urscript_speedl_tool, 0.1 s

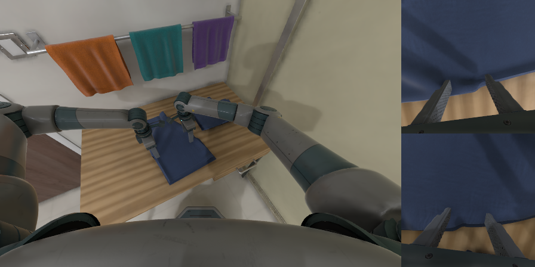R -74 661 454, 0 100 0, -49 0 87, 72. L -252 661 354, 0 100 0, 49 0 -87, 72. Base. Head 0 54. Camera 1483, 0 82 58, 100 0 0

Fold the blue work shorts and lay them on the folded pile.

speedl(in_tool([0.006, 0.000, 0.031, 0.00, 0.00, 0.00]), a=5) # right
rq_move(111) # right
speedl(in_tool([0.001, 0.000, 0.030, 0.00, 0.00, 0.00]), a=5) # left
rq_move(112) # left
set_base([0.000, 0.000, 0.00])
set_head([0.00, 0.00])
